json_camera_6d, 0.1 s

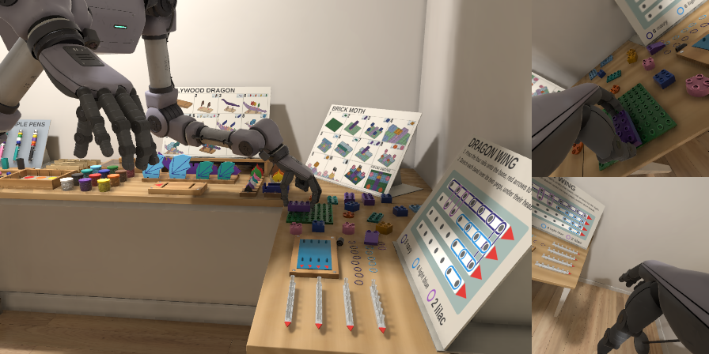R -198 -31 561, 1 97 24, 88 11 -46, 96, tips 15 -12 123, 26 105 124, 5 106 125, -16 106 122, -40 102 103. L 96 73 1252, 0 97 24, -99 -3 12, 57, tips 15 -11 124, 24 -83 125, 5 -83 125, -12 -43 56, -28 -40 51. Base. Camera 414, -1 -97 -25
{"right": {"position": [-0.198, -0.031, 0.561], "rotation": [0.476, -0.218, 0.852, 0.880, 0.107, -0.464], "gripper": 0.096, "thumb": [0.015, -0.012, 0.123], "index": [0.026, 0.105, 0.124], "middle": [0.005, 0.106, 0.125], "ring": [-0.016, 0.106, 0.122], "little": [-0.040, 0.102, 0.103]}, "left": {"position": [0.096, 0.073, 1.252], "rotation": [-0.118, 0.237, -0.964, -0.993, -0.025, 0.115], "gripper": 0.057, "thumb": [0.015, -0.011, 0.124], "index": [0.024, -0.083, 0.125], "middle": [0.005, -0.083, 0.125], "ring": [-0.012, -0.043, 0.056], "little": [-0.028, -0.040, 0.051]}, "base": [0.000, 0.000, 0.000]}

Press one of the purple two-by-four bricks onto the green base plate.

{"right": {"position": [-0.198, -0.031, 0.561], "rotation": [0.476, -0.218, 0.852, 0.880, 0.107, -0.464], "gripper": 0.096, "thumb": [0.015, -0.012, 0.123], "index": [0.026, 0.105, 0.124], "middle": [0.005, 0.106, 0.125], "ring": [-0.016, 0.106, 0.122], "little": [-0.040, 0.102, 0.103]}, "left": {"position": [0.097, 0.075, 1.255], "rotation": [-0.126, 0.239, -0.963, -0.992, -0.035, 0.122], "gripper": 0.043, "thumb": [0.020, -0.054, 0.112], "index": [0.022, -0.060, 0.121], "middle": [0.005, -0.061, 0.119], "ring": [-0.012, -0.043, 0.056], "little": [-0.027, -0.039, 0.051]}, "base": [0.000, 0.000, 0.000]}
